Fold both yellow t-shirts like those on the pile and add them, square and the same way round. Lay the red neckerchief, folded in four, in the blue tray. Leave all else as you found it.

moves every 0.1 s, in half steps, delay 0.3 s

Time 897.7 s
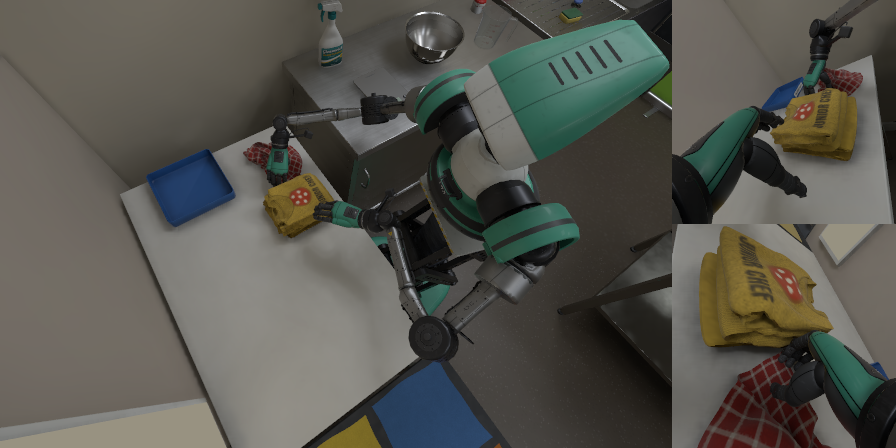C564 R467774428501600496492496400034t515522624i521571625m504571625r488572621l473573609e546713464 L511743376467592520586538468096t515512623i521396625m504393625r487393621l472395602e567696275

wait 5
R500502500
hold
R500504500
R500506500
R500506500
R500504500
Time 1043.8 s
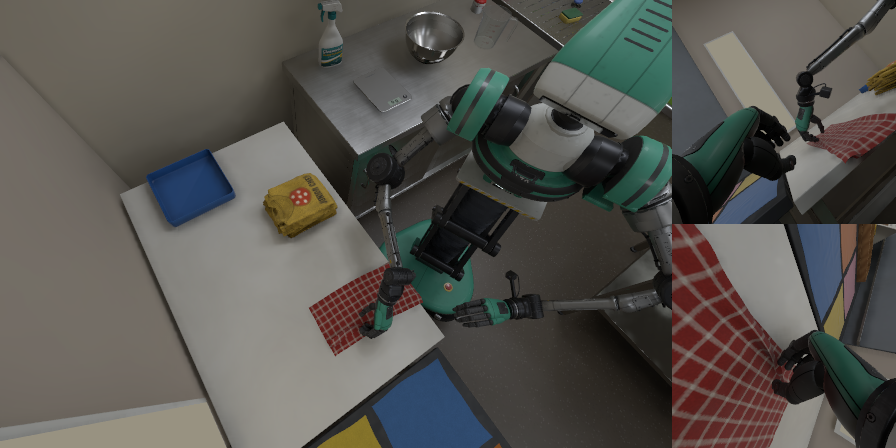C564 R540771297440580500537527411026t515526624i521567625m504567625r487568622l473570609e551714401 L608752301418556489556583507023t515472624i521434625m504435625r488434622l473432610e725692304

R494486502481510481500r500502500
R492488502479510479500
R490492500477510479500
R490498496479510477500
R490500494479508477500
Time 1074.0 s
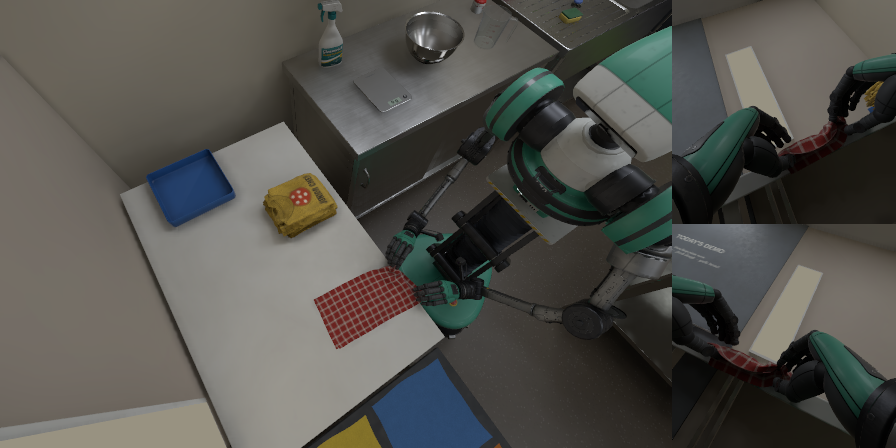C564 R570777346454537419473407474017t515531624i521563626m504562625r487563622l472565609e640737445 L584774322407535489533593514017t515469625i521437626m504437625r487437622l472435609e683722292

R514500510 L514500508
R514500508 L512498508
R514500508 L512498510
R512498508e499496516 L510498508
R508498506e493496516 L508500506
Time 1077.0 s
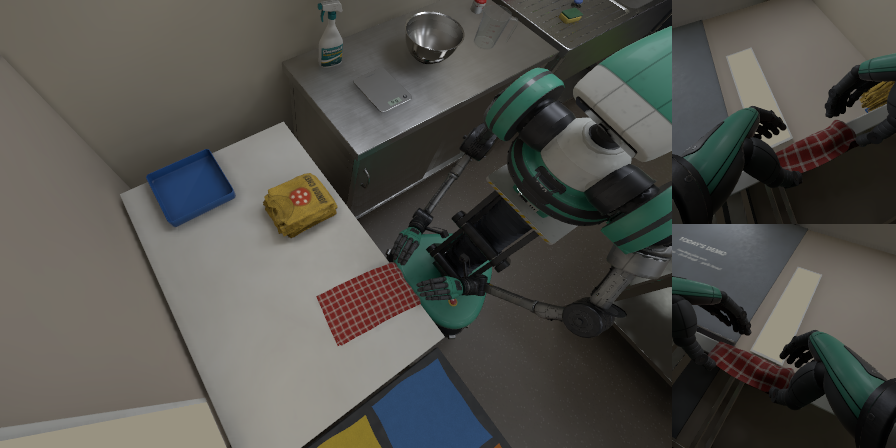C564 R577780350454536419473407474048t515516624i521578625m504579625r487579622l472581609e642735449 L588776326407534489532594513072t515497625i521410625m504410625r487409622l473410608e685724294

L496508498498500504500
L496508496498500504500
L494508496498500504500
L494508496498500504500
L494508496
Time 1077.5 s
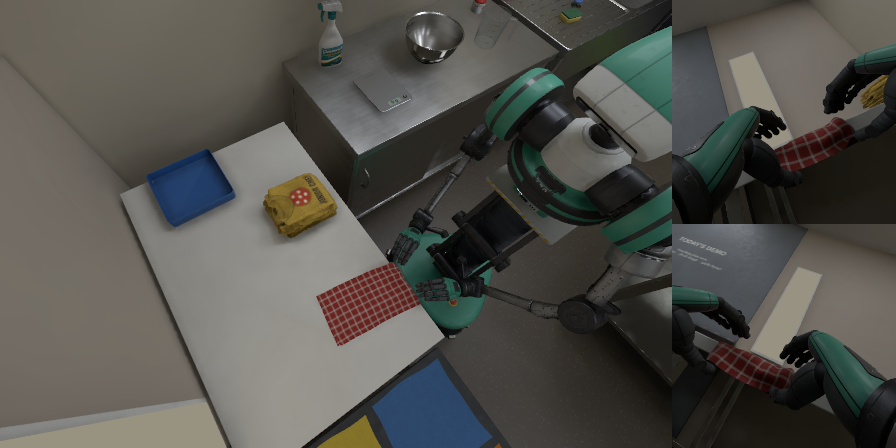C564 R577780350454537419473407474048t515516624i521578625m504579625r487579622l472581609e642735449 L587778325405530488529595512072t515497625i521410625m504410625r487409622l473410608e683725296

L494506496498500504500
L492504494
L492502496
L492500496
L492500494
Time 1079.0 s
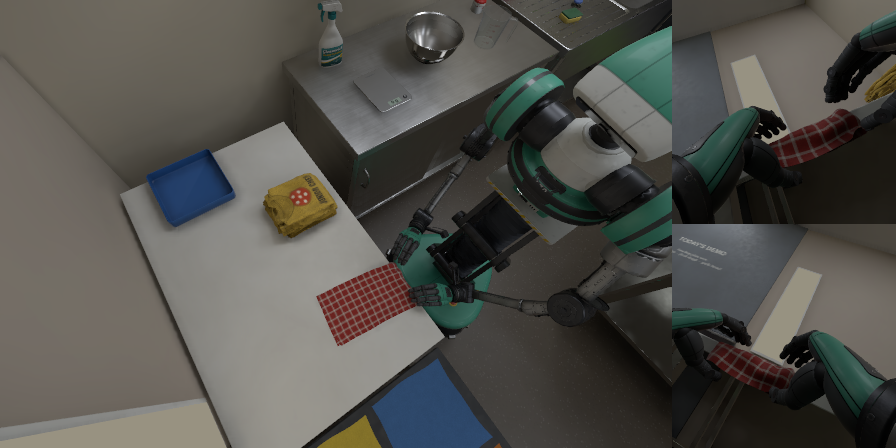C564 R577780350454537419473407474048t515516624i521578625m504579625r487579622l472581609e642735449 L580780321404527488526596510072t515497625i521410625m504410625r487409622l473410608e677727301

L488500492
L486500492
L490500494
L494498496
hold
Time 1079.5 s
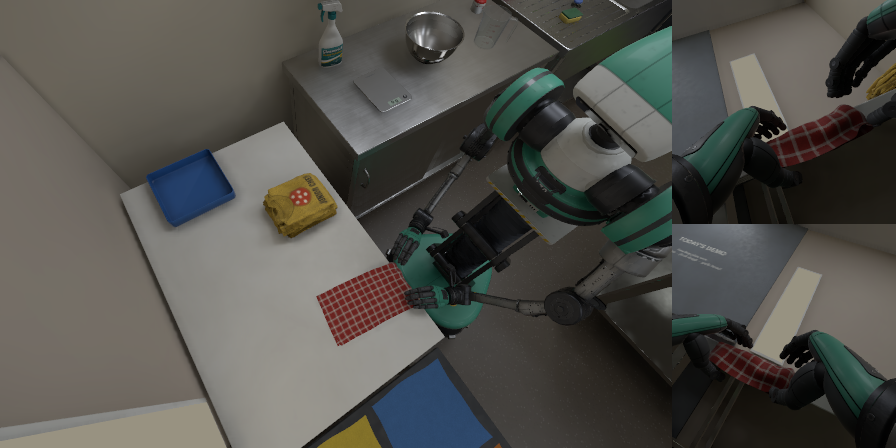C564 R577780350454537419473407474048t515516624i521578625m504579625r487579622l472581609e642735449 L576780319404527488526596510072t515497625i521410625m504410625r487409622l473410608e675727302

hold
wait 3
R500500500t500495500i500505500m500505500r500505500l500505500
R498502498t500489500i500511500m500511500r500511500l500510499
Rt501488500i500512500m500512500r500512500l500510498
R498502498
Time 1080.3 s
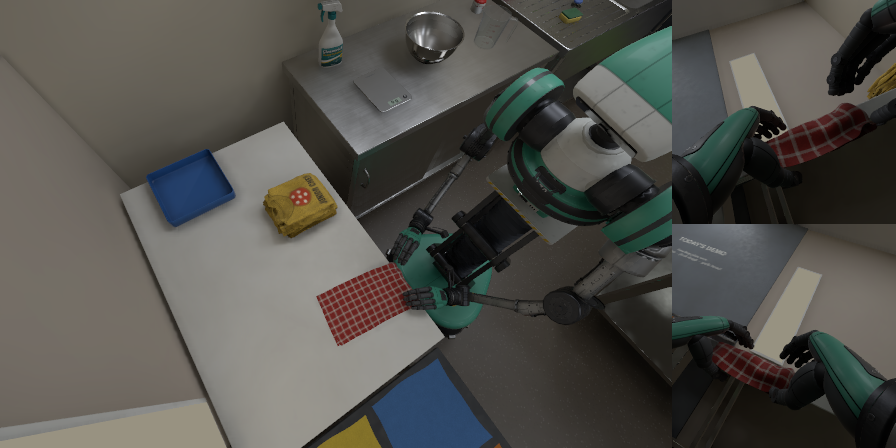C564 R577780350454537419473407474050t514514624i521580625m504580625r487580622l472583610e642735449 L576780319405527488526596510072t515497625i521410625m504410625r487409622l473410608e675726302

R496504498t500496500m500503500l500503499
R496504498
R496504498
R496502496
R494504496498500500500
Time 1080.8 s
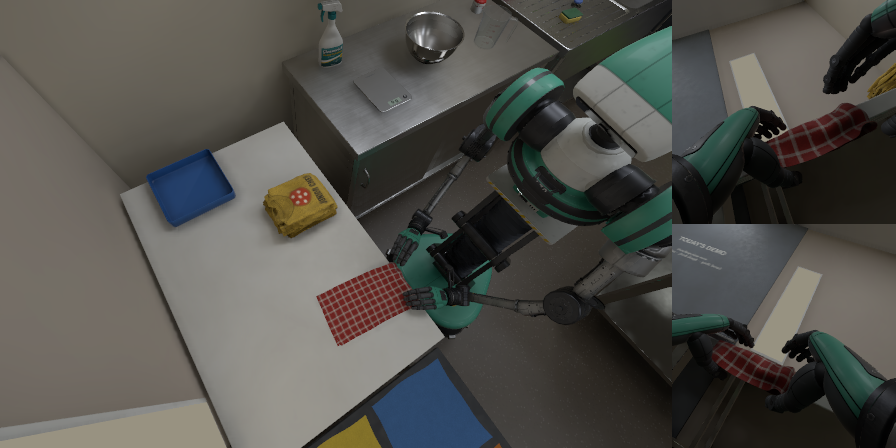C564 R576781350454537419473407474074t515502624i521591625m504591625r487592622l472593608e642736448 L576780319405527488526596510072t515497625i521410625m504410625r487409622l473410608e675726302

R494506498496500502500
R492508498494500504500
R492508496494500504500
R490506496496500504500
R490504496496500504500
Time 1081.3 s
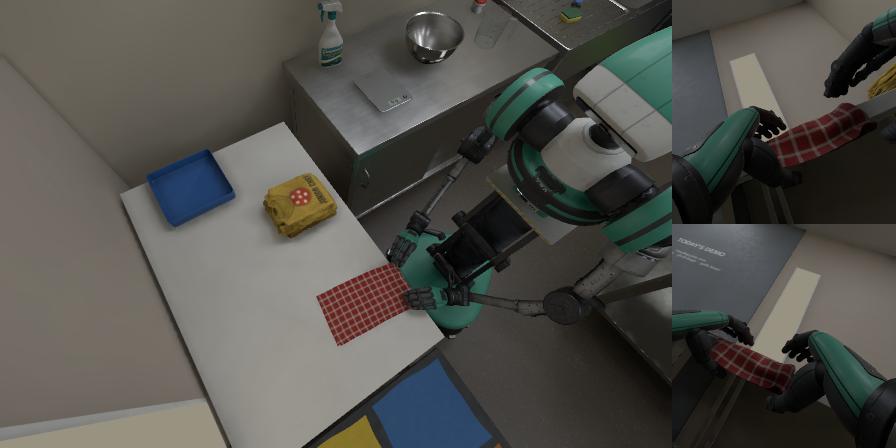C564 R575782349453534418474406476074t515502624i521592625m504591625r487592622l472593608e639737445 L576780319405527488526596510072t515497625i521410625m504410625r487409622l473410608e675726302

R490502494
R490500494
R490500494
R490500494
R488500492
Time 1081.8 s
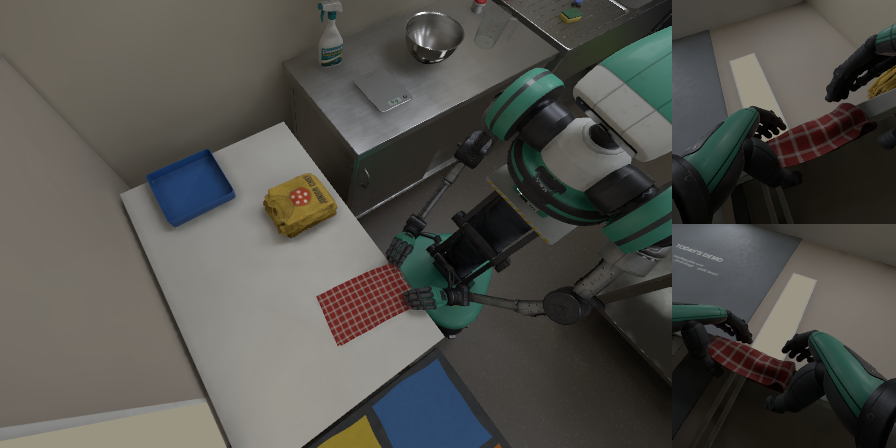C564 R572783347453530417477405479074t515502624i521592625m504591625r487592622l472593608e636737441 L576780319405527488526596510072t515497625i521410625m504410625r487409622l473410608e675726302

R488500492
R488500492
R488500492
R488498492
R488498492
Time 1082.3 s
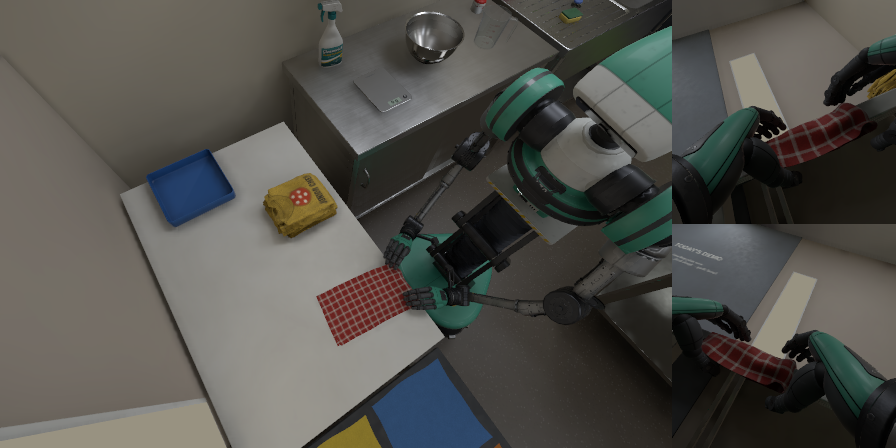C564 R569783345453530417477405479074t515502624i521592625m504591625r487592622l472593608e634738439 L576780319405527488526596510072t515497625i521410625m504410625r487409622l473410608e675726302

R486500490
R486500490
R486500488
R486500490
hold
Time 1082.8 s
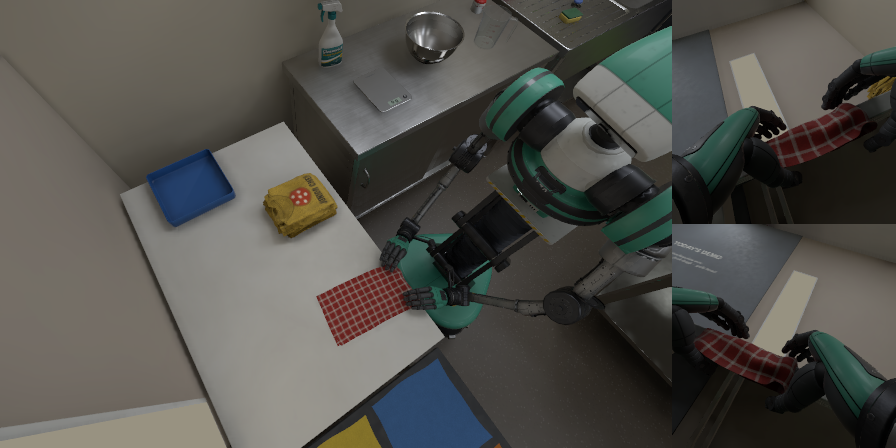C564 R565783343453530417477405479074t515502624i521592625m504591625r487592622l472593608e631738436 L576780319405527488526596510072t515497625i521410625m504410625r487409622l473410608e675726302

R498500498
hold
hold
R502496502500500502500t500503500i500495500m500497500r500498500l500492502 L504500502t500498500i500503500m500503500r500502500l500505501
R504492504t500509500i500490500m500491500r500492500l500487502 L506498504502500500500t500493500i500508500m500508500r500507500l500511501
R506492506t500513500i500486500m500488500r500488500l500485501 L506496504t500489500i500512500m500512500r500511500l500514500
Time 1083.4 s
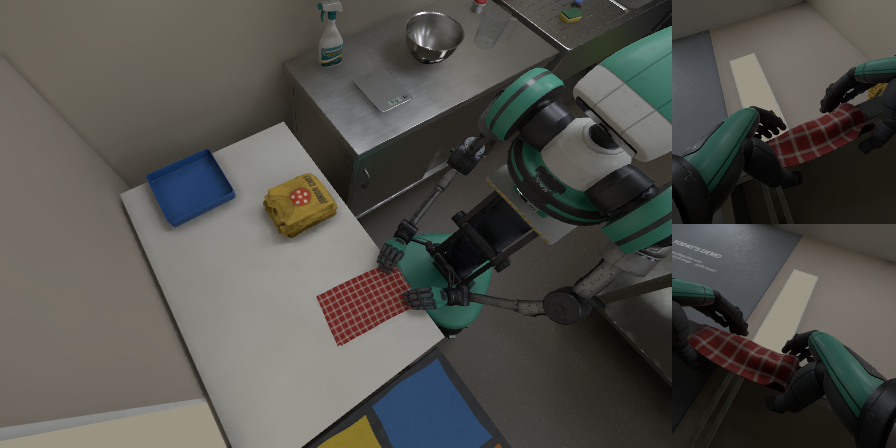C564 R564783341453530417477405479074t515502624i521592625m504591625r487592622l472593608e629738435 L576780319405527488526596510072t515497625i521410625m504410625r487409622l473410608e675726302

R508494506t500512500i500487500m500488500r500488500l500489500 L508494504t500490500i500512500m500512500r500511500l500511500
R510494508t500511500i500488500m500488500r500488500l500496500 L510494506t500490500i500512500m500512500r500512500l500504500
R512494508t500510500i500496500m500493500r500490500l500495500 L512494508t500490500i500505500m500505500r500505499l500504500
R514494510t500502500i500496500m500495500r500494500 L512494508t500492500i500505500m500505500r500506499
R514492510t500498500i500501500m500499500r500496500 L514494510t501496499i500504499r500509500l500507500
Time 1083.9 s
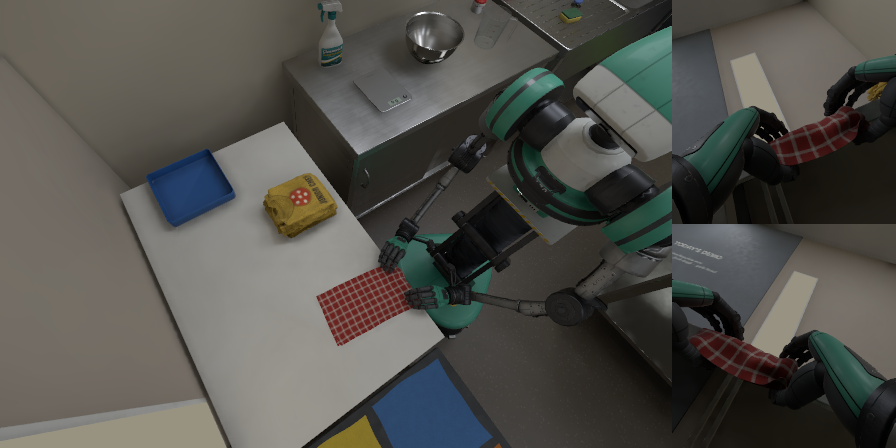C564 R565782343453530417478405479042t515517624i521573625m504575625r487577622l472575609e631738437 L578779320405527488526596511043t515484625i521426626m504426625r487424622l473426609e677726300

R514492510t501508498i499495499m500497499r500495500l501496500 L514494510t501488497i500510498m500506499r500510500l500507500
R514494510t502519496i499492498m500496498 L516492509t502480495i500512497m500507498r500507500l500506500
R512494510t502522495i499489498m500495499l500497500 L514492508t501487497i500507499m500505499r500504500
R512494508t501517495i500491498m500495499r500497500l500497500 L512494508t500495499i500502500r500504500l500503500
R510492506t500507499i500495500m500495500r500496500l500496500 L510494508t499504502m500501501r500504500l500504500e502496492
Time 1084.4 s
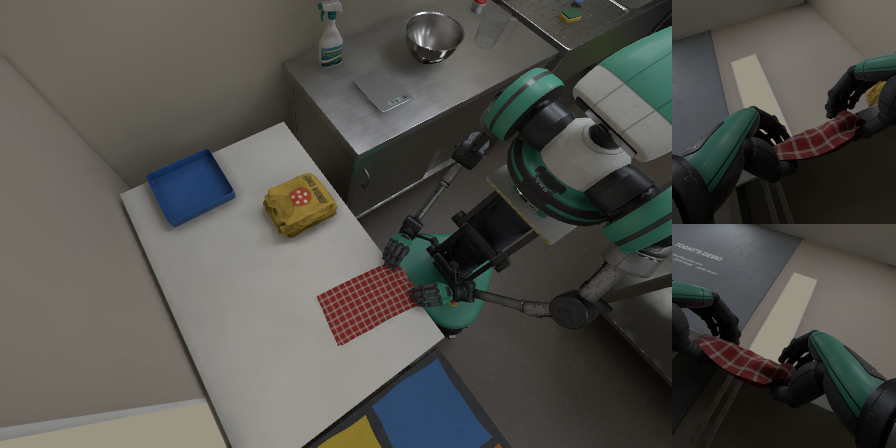C564 R569780345452530417478405479025t516527623i521567624m504569624r487567622l473569609e635737441 L581778322405527488526596511021t515472623i521438624m504434624r487435622l473434609e679726299

R510494506t499498502i500499501r500495500l500495500 L510494506t499505502i500499501r500504500
R506490506t499493503i500501501m500498501r500495500l500495500 L508492504t500504501r500503500l500503500
R506490504m500498501r500495500l500495500 L506488504i500501501m500502500r500503500l500503500
R502486502t500495502i500501501m500499501 L502486502
R500486500t500496501 L498484498
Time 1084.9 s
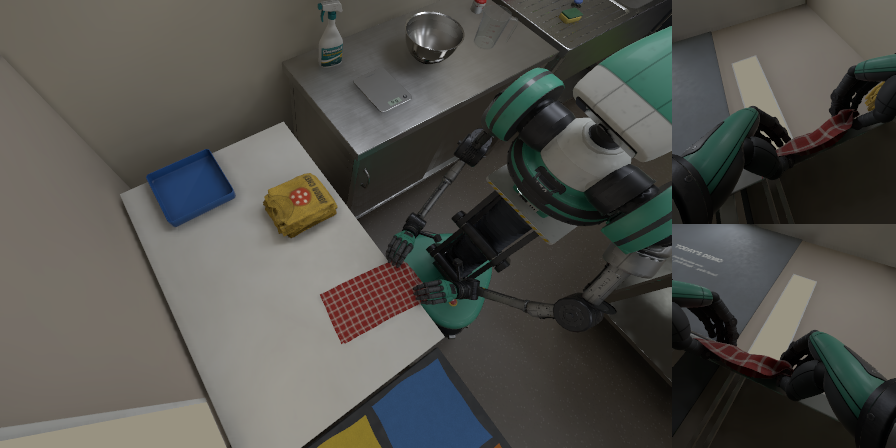C564 R571778347452530417477405479007t516539621i520559624m504562624r487561622l472563609e637737444 L584776324405527488526596511016t515469623i521439624m504437625r487441622l472439609e681725296

R498486498t500496501r500499500l500499500 L496486496t500505501i500491500m500492500r501493499l499489500
R498488498t499491502i501509501m500507501r500510500l500507500 L496486498
R498490498t499491501m500508500 Lr500492500l500490500
Rt500494501m500506500r500510500l501508500 Lr499492501
Ri500502500l500507500 L500500500l501498500
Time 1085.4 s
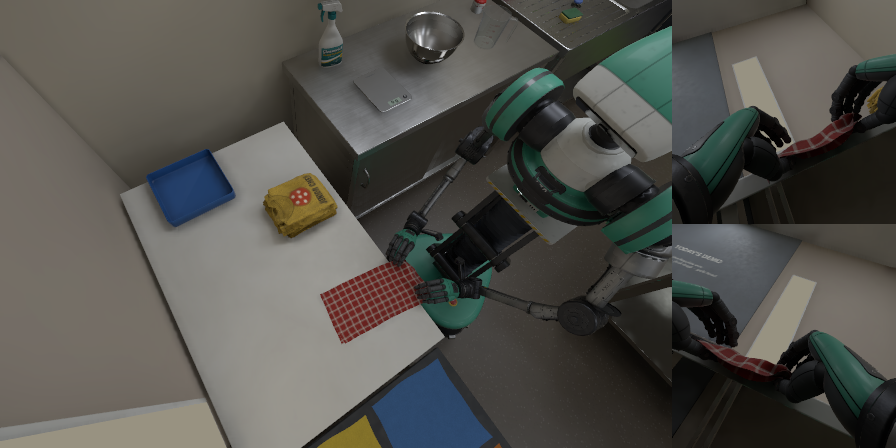C564 R571775347452530417478405479017t515530624i521562625m504563625r487560622l472561609e638737446 L584772323405527488526596511026t515474624i521433625m504432625r488438621l471433609e682724294

Rt500502500i500499500m500499500r500499500l500502500 Lt500499500i500499500r500500501l501501500
R500500500t500507500i500495500m500495500r500494500l500495500 Lt500495500i500503500m500504500r500506500l500505500
R500502500i500495500l500495500 Ll500505500
Rt500505500i500494500m500495500r500494500l500494500 Lt500496500m500504500r500507499l500505500
Rt500505500i500494500m500495500r500494500l500494500 Lt500496500i500503500m500504500r500506500l500506500
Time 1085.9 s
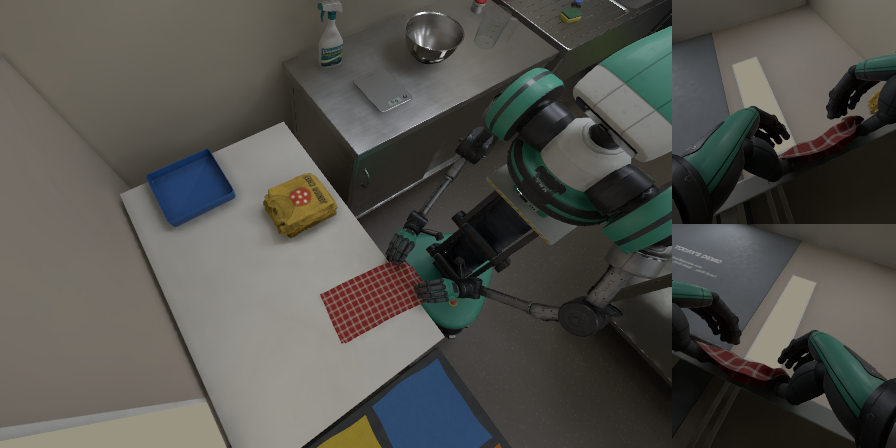C564 R571775347452530417478405479025t515527625i521567626m504567625r487567622l472568610e638736446 L584772323405527488526596511027t515474624i521432625m504431625r487433622l472431609e682724294

R500500502t500505500i500494500m500495500r500494500l500494500 L502498500i500503500m500504500r500505500l500506500
Rt500505500i500494500m500495500r500494499l500494500 Lt499497500i500503500m500504500r500505500l500506500
R500502502t500505500i500494500m500495500r500494499l500494500 L502502500t499496500i500503500m500504500r500506500l500506500
Rt500505500i500494500m500495500r500494500l500494500 Lt500496500i500503500m500504500r500506500l500506500
R500504500t500505500i500493500m500495500r500495500l500494500 L500504500t500496500i500503500m500504500r500506500l501506500
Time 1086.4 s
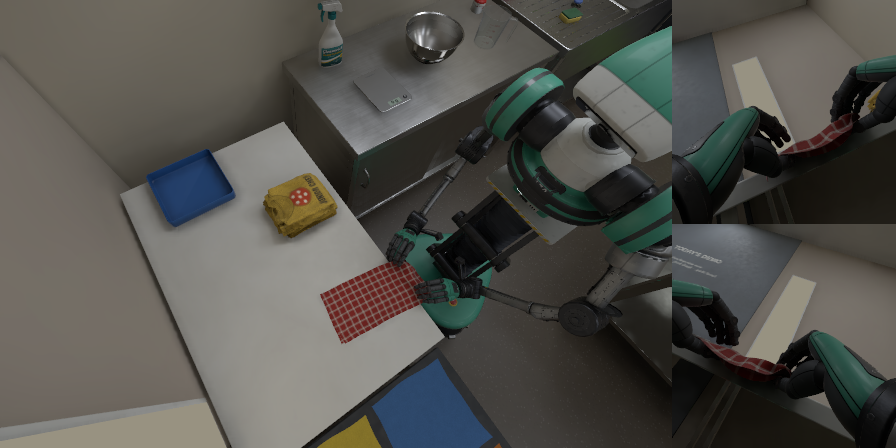C564 R571775347452530417478405479009t515535625i521558626m504560625r487558622l472559610e638737446 L584772323405527488526596511016t516468624i521436625m504438625r487442622l472439609e682724294

R502506500t500506500i500493499m500495500r500495500l501495499 L500506500t500496500i500504500m500504500r500506500l501506500
Rt500507499m500494500r500495500 Lt500496500m500504500l500505500
R500502500t500504499i499494498m500493499 L500504500t500496500i500504500m500504500
Rt500509497m500497498l500499500 L500504500t500496500i500504500m500504500
Rt501519494i498489496m501495497 Lt500495500i500504500m500505500
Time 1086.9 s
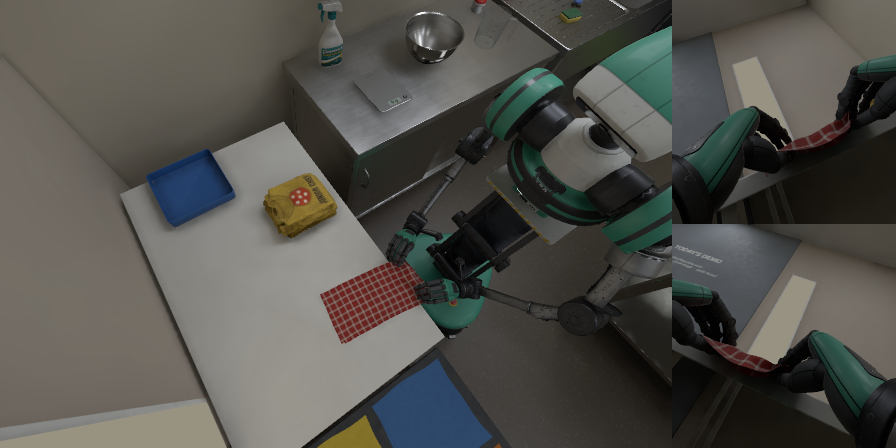C564 R571776347452530417478405479000t515539626i522552626m504553627r487548622l473550609e638737446 L584773323405527488526596511003t515461624i521442625m504445625r487452622l472450610e682724294

Rt503527489i498485494m501494496 Lt500494500i500504500m500505500
Rt503529488i498483493m501492496 Li500505500m500506500
Lt500496499i500506499
Lt500497498i500508498
Lt501487496i500505498m501505497
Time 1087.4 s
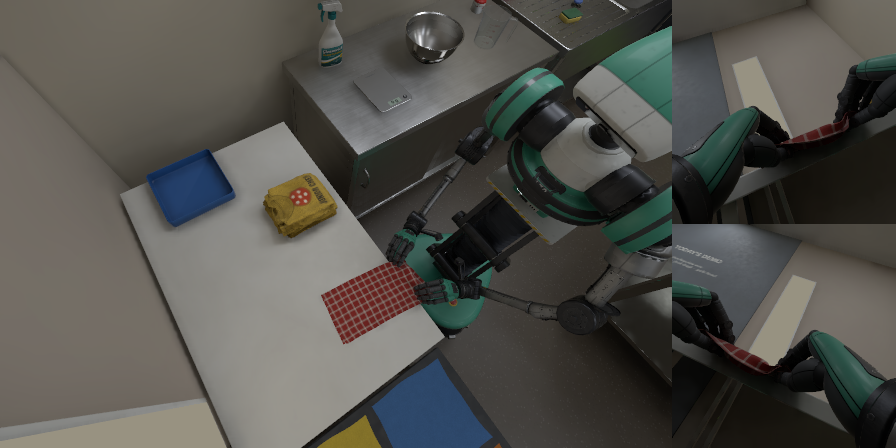C564 R571776347452530417478405479000t515539626i522552626m504552626r487547622l473549609e638737445 L584774323404527488526596511000t515460626i521445626m503448627r487453622l472451610e682724295

Lt502477493i499509496m501506496
Lt503468489i498512495m501508496
Lt502469488i498515494m501509495
hold
hold
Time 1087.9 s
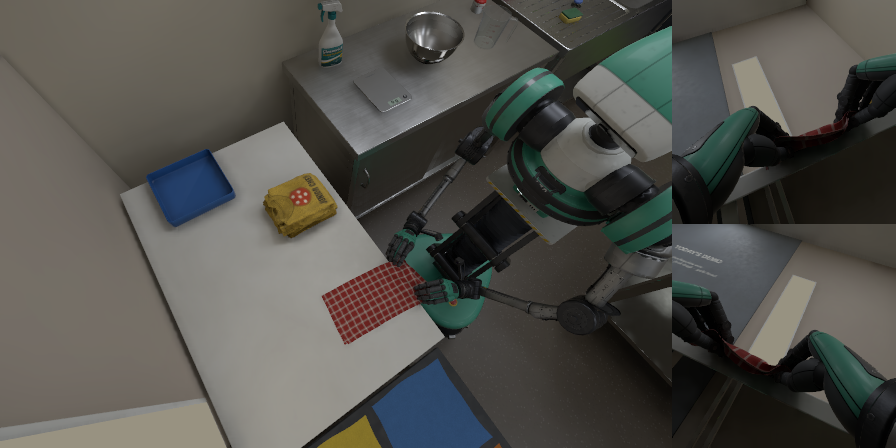C564 R571776347452530417478405479000t514539626i521553626m504552626r487546622l473549609e638737445 L584774323405527488526596511000t516459626i522446626m503450627r487453622l472451610e682724295

hold
R500498500 L500496500500500498500
R500496500502500498500 L500494500
R500490500504500496500 L500490500500500496500
R500484500504500496500 L500486500502500496500
R500480500506500496500 L500480500504500494500
R500476500506500494500 L500476500504500492500
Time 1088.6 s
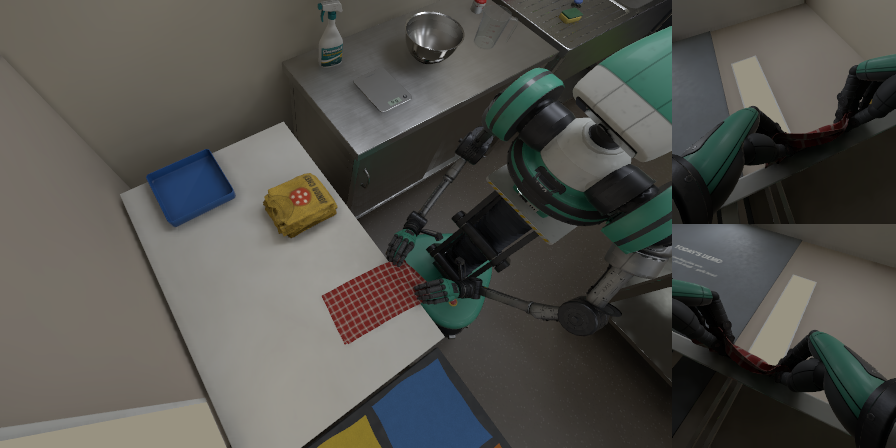C564 R571776347452530417477405478000t514539626i521553626m504552626r487546622l473549609e638737446 L584773323405528488527596511000t515458626i521445627m503450627r487453622l472451610e682724294

R500472500508500492500 L500472498504500488500
R500468498510500492500 L500468500504500488500
R500464498512500490500 L500462500506500486500
R500460500512500488500 L498460500505500484500
R502460500512500486500 L500460500505500484500
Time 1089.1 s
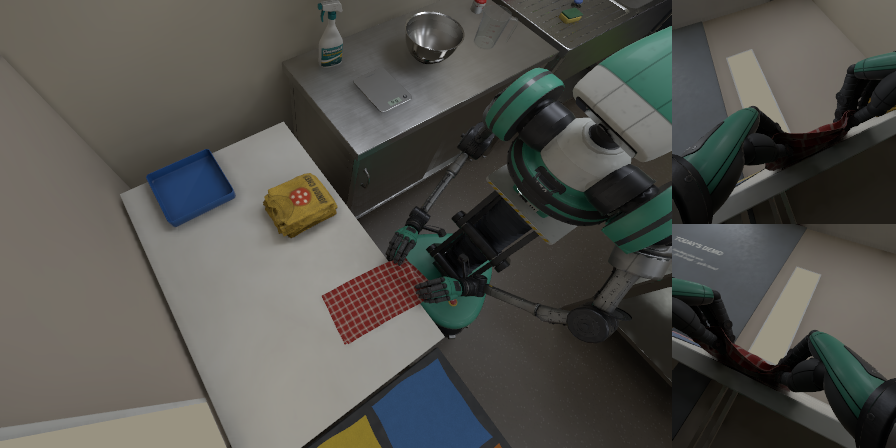C564 R571770348455539420471408472000t514539626i521553626m504552626r487547622l473549609e641734452 L584768323408537489535593514000t515458626i521445627m503450627r487453622l472451610e686719287

R502460500514500486500 L500462502507500484500
R502462502514500488500 L502462502507500482500
R504462502514500488500 L504462502507502482500e513470474
R506464502514500486500 L504464502507500482500
R506464504514500486500 L504464504507500482500
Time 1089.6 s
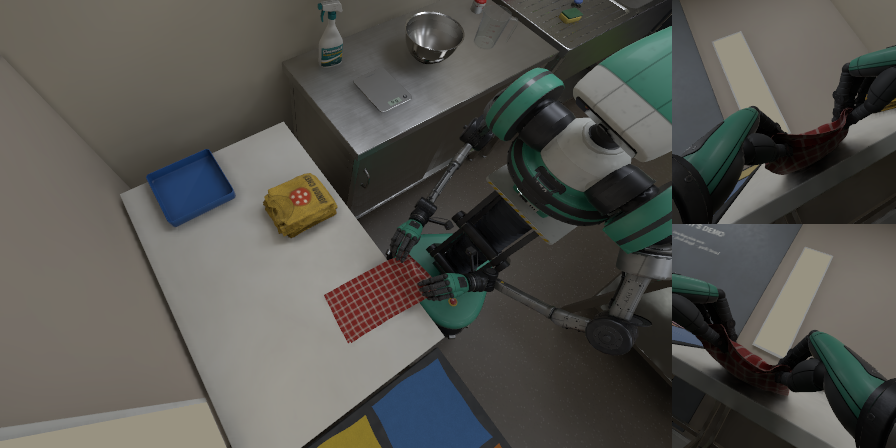C564 R571761348460553425461416462000t514540626i521553626m504552626r487547622l473549609e643731460 L584758324414550491548585520000t515457626i521445627m503450627r487453622l472451610e692713280

R504466504514500486500 L504466504507500482500
R504466502516500485500 L504466504507500480500
R504468502516500487500 L504468502507500480500
R504468502514500488500 L504468502507500482500
R502468502514500486500 L502470500507500482500
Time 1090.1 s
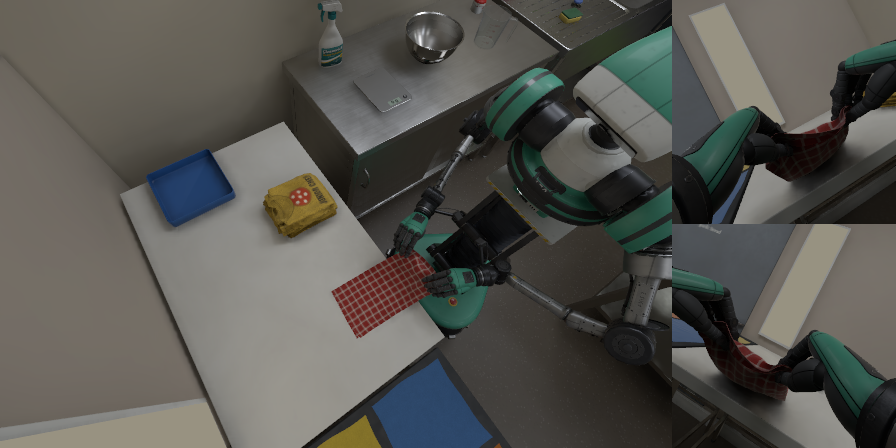C564 R572752349468567433451428452000t514540626i521553626m504552626r487547622l473549609e641729465 L586749325424565496562574525000t515457626i521445627m503450627r487453622l472451610e694706275

R500468500514500486500 L498468500507500482500
R498470498514500486500 L498470500505500482500
R498472498516500485500 L498472500505500482500e485472484
R498472498516500485500 L498472498507500480500
R498472498514500486500 L496472498507500480500
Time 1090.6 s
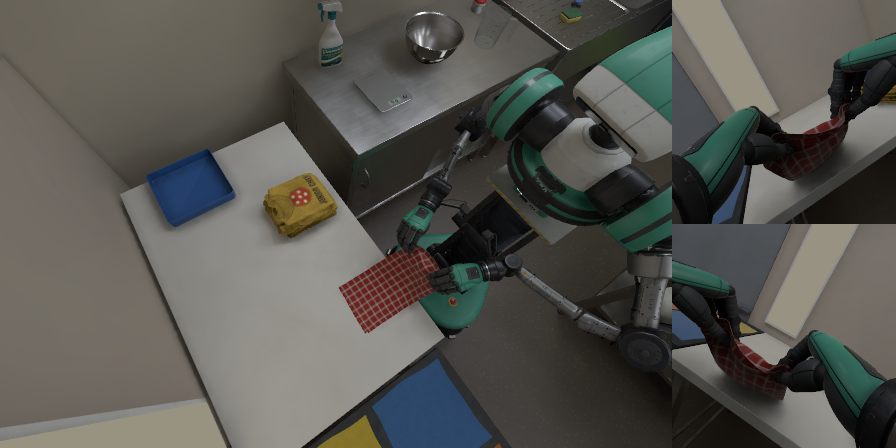C564 R572744349477578442442441443000t514540626i521553626m504552626r487546622l473549609e635729465 L587742325436577501574561530000t515457626i521444627m503450627r487453622l472451610e694701272

R496474496514500488500 L496472498507500482500
R496476498514500488500 L496476498507500484500
R496478498512500488500 L496478498505500484500
R498480498512500490500 L498480498504500486500
R498484498510500492500 L498482500504500488500
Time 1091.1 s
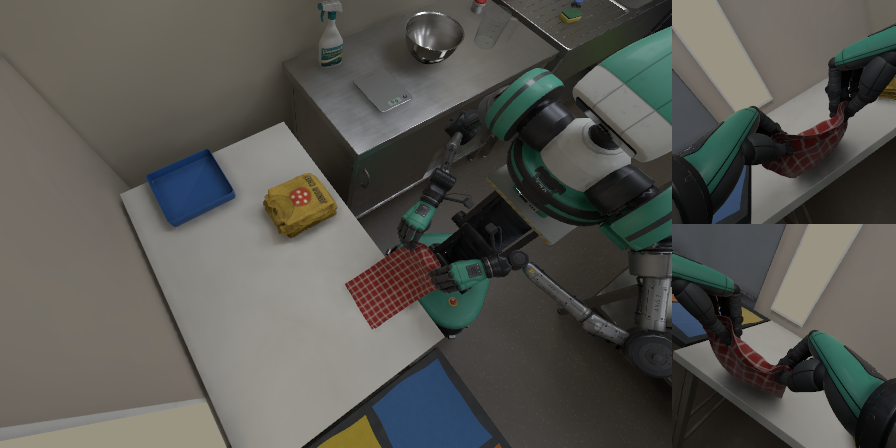C564 R572738349488587453436457437000t514540625i521553626m504552627r487547622l473549609e626731461 L587735325450587506583545533000t516456625i521444627m503450627r487453622l472451610e690694269

R498486498508500494500 L496486498504500490500
R498488498506500494500 L496490498504500492500
R498492498506498494500 L498492500504500494500
R498494500 L500494500502500496500
R498496500502500498500 L500496500
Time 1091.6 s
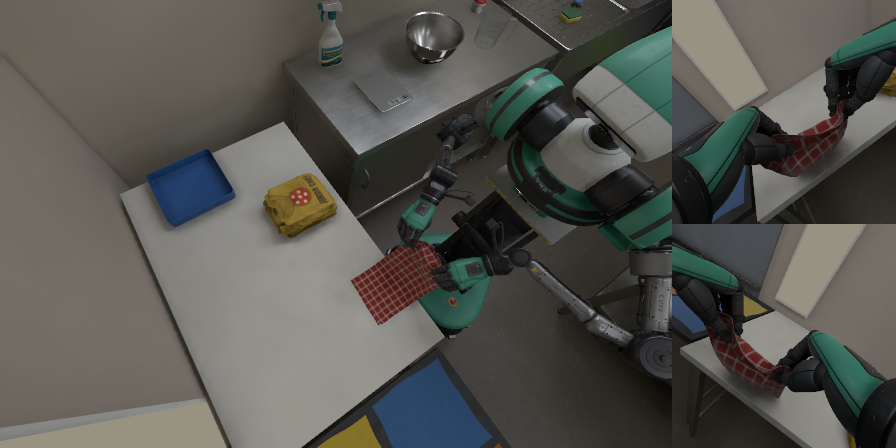C564 R572734349495591460433467434000t514540625i521553626m504552627r487547622l473549609e620731457 L586731325460591509587535534000t516456625i521444627m503450627r487453622l472451610e688691268

L500498500500500498500
hold
hold
hold
hold
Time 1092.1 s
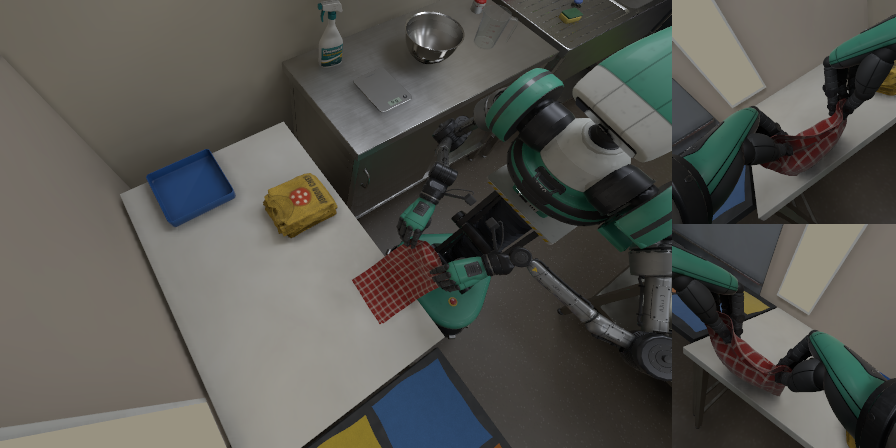C564 R571732348498593462432471432000t514540625i521553626m504552627r487547622l473549609e617731455 L586730325463592511588531535000t516456625i521444627m503450627r487453622l472451610e687689267

L500498500
R500496500502500500500 L498496500
R498492500502500498500 L496492498502500498500
R496490500502500498500 L494490498502500496500
R494492498504500496500 L492492496504500494500
R492494498506500496500 L490494496504500494500
R490498494506500494500 L488498494504500492500
R486502492506500494500 L486502490504500490500
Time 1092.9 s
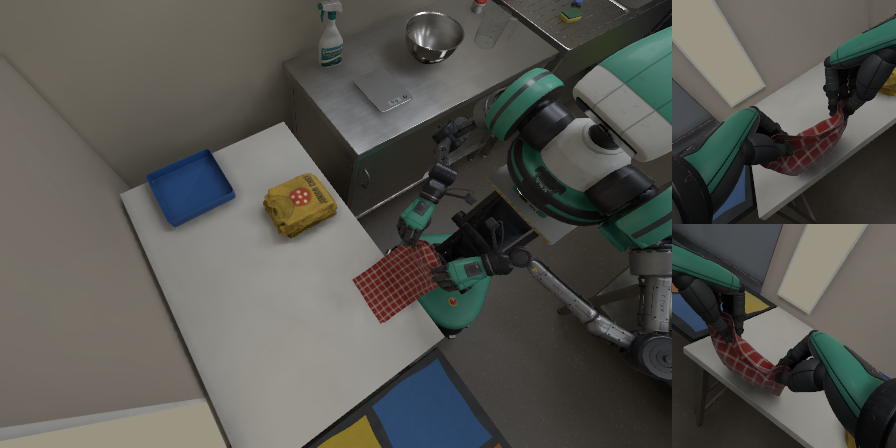C564 R571731348499593464432473432000t514540625i521553626m504552627r487547622l473549609e614731453 L585729325465593512589529535000t516456625i521444627m503450626r487453622l472451610e686688267

R482506491508500492500 L482504489504500490500
R480508489510500492500 L478506489504500488500e478486501
R475510485510502490500 L476510487504500488500
R471512483510502490500 L473512485506500488500
R469514483512500490500 L473514485506500486500
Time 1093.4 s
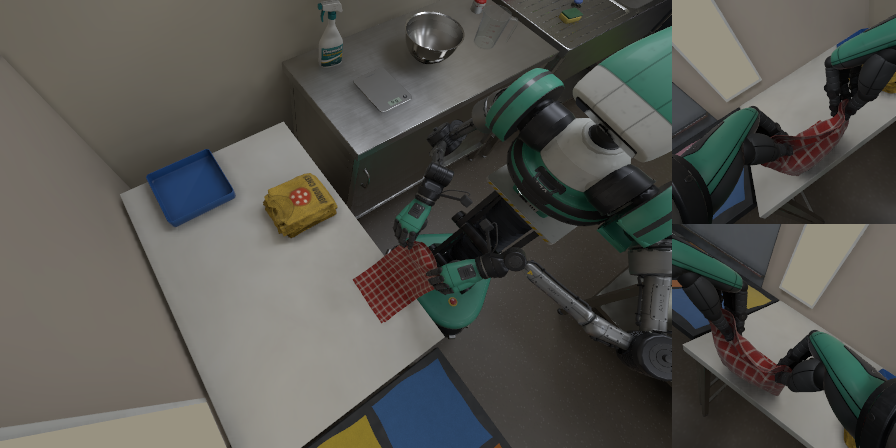C564 R568731346505595469431481430000t514540625i521553626m504552627r487547622l473549609e608731447 L582729323473595515591520536000t516456625i521444627m503450626r487453622l472451610e682686267

R471514483512500490500 L471514485506500486500
R471514485510500490500 L473516485506500486500
R474516487510500490500 L475516485506500486500
R476518487510500490500 L475518485506500488500
R476520487510500490500 L476520487506500488500
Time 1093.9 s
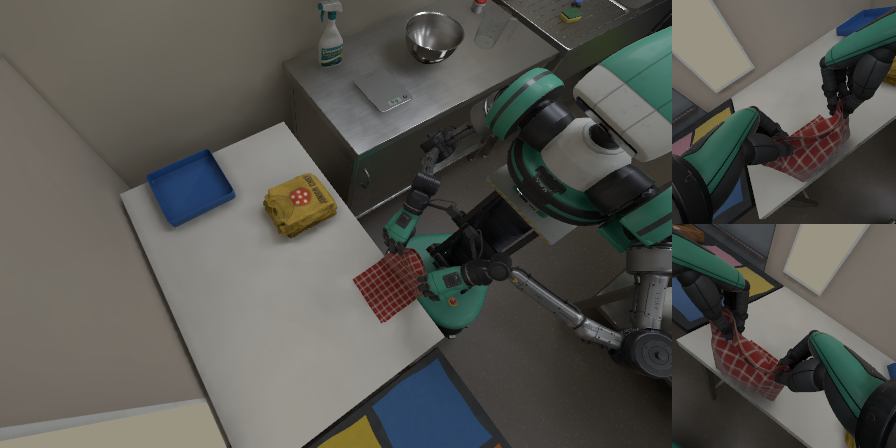C564 R562735342514597478430494429000t514540625i521553626m504552627r487547622l473549609e602729439 L576732319484597520593508537000t516456625i521444627m503450626r487453622l472451610e676685268

R473524485510500492500 L476524487504500486500
R474526487512500492500 L473524485504500486500
R476528487512502490500 L475528485506500486500
R476528487510502490500 L476528487506500488500
R476530487510500490500 L478530487506500488500e470500515
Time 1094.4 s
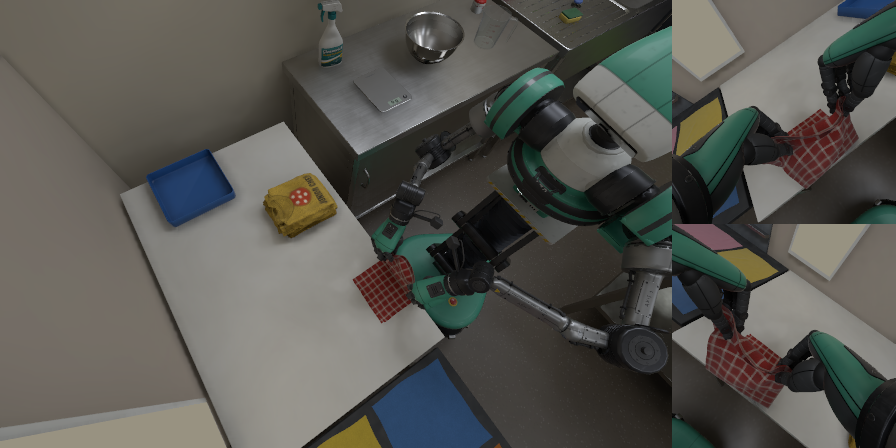C564 R555741338524596488430509429000t514540625i521553626m504552627r487547622l473549609e595726430 L569738315498597525593493537000t516456625i521444627m503450626r487453622l472451610e668686271

R476530489510500492500 L478530487506500486500
R478530489510500492500 L480532487504500486500
R480532489510500490500 L480532489504500486500
R480532489510500490500 L480534489506500488500
R480534489510502490500 L480534489506500488500
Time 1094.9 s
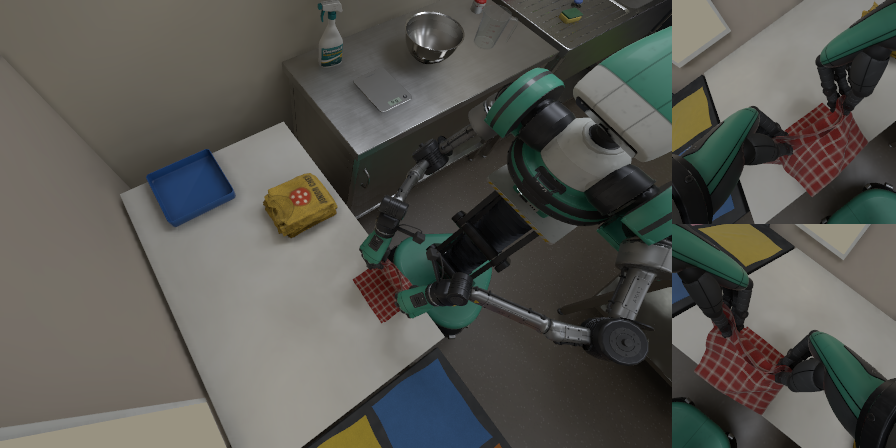C564 R550748335532595497432521430000t514540625i521553626m504552627r487547622l473549609e592723424 L563746312509595530591480536000t516455625i521443627m503450626r487453622l472451610e662686275

R480536489512502492500 L482536489504500488500
R482536491512500492500 L482536491504500486500
R484536493510500492500 L484536491504500486500
R484534495508500492500 L486534492504500488500
R488532494508500492500 L490532494504498490500
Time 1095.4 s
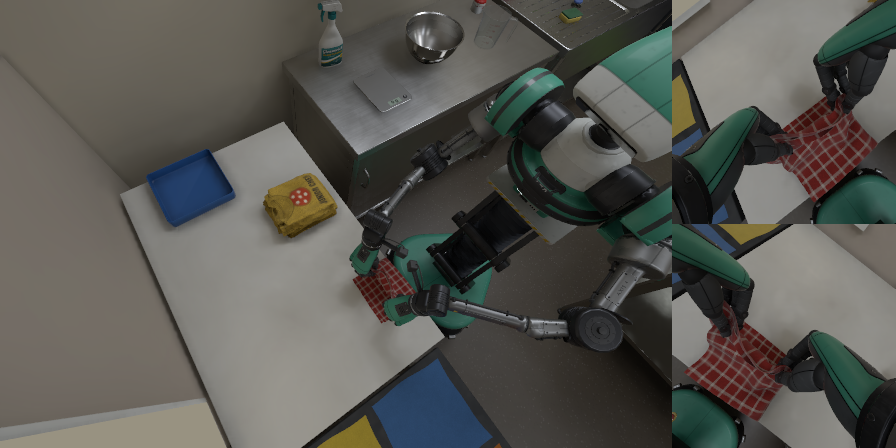C564 R545758332542590507435536433000t514540625i521553626m504552627r487547622l473549609e588718413 L558756309522591535588466534000t516455625i521443627m503450626r487453622l472451610e651690283

R492528494508500494500 L492528494504498492500
R494524496506500496500 L494524496502500492500
R494520498506500496500 L496520498502500494500
R498516498504500496500 L498518498502500494500
R498512500504502498500 L498514498
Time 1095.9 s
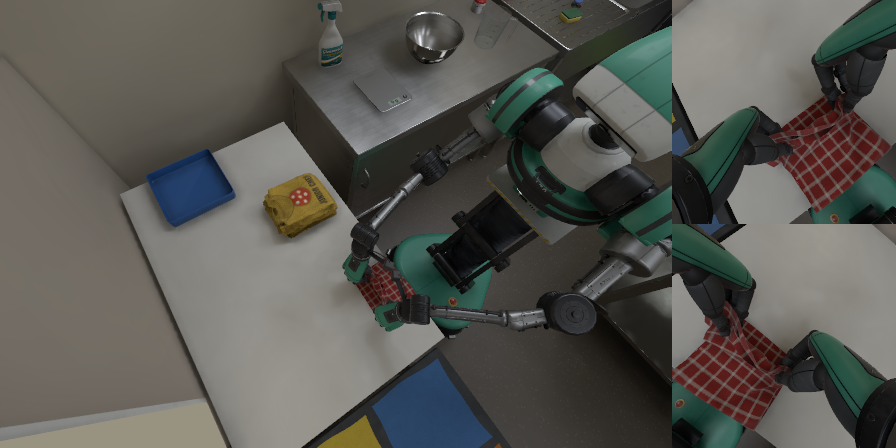C564 R543767331549586514438546436000t514540625i521553626m504552627r487547622l473549609e586713405 L555764308531587539583456533000t516455625i521443627m503450626r487453622l472451610e643692293

R498508500 L500508500500500498500
R498504500500500500500 L500504500
hold
hold
hold
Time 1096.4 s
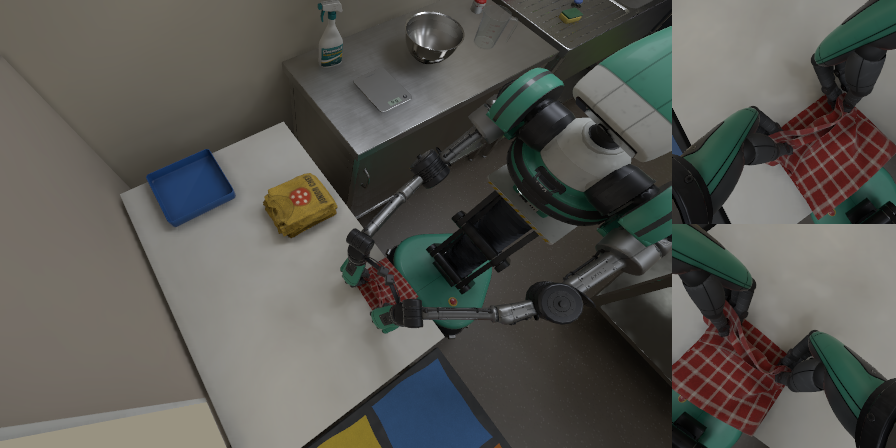C564 R542771330551584517439550438000t514540625i521553626m504552627r487547622l473549609e585711403 L555768308534585540582452532000t516455625i521443627m503450626r487453622l472451610e641693297

hold
hold
hold
hold
hold
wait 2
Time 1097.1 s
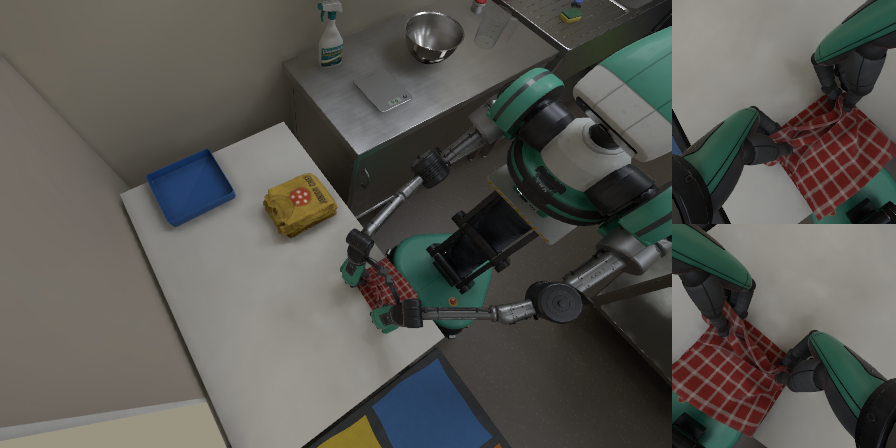C564 R542771330551584517439549438000t514540625i521553626m504552627r487547622l473549609e585711403 L555768307534585540582452532000t516455625i521443627m503451626r487453622l472451610e641693297

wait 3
R502498500 L502498500
R502494500 L502496500
R502490502498500502500 L502490500498502502500
R504484504 L502484500498502504500
R506480504496500504500 L504480502498500506500
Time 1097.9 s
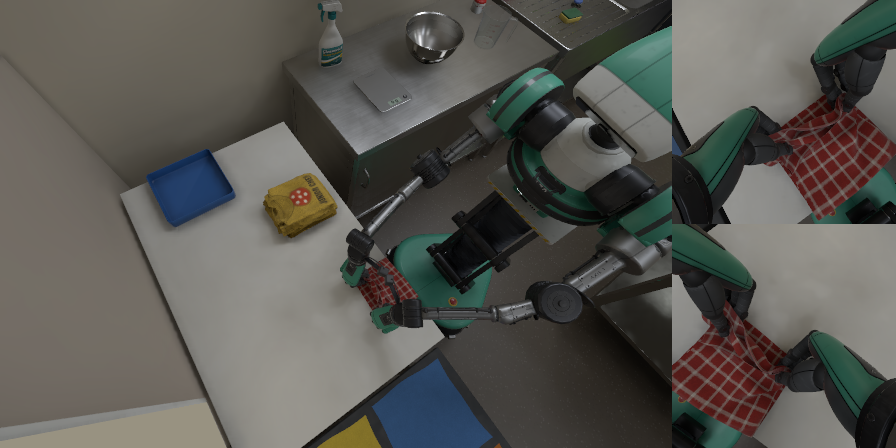C564 R542770330551584517439549438000t514540625i521553626m504552627r487547622l473549609e585711403 L555768308534585540582452532000t516455625i521443627m503451626r487453622l472451610e641693297

R506476504494502504500 L506476502498500506500
R508472506494502506500 L508470504496502508500e523486465
R510468508492502506500e499514536 L510466506496502510500e525484463
R512464510492502508500e499514540 L510466506496502510500e527486463
R512464508492502508500e503514534 L512466506496502512500
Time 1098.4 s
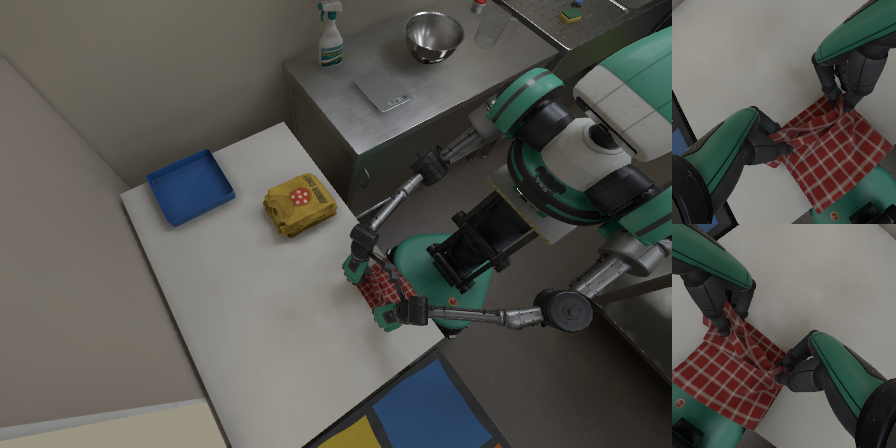C564 R543765331548587513437544436000t514540625i521553626m504552627r487547622l473549609e586715408 L556762308530588537585457532000t516455625i521443627m503451626r487453622l472451610e645692290

R514466508490500508500 L512466506496502512500
R512464510490500508500 L512464506496502512500
R514466510492500508500 L512464508496502512500
R514464510492502508500 L514464508496502512500
R514464510490502508500 L514464508496500512500
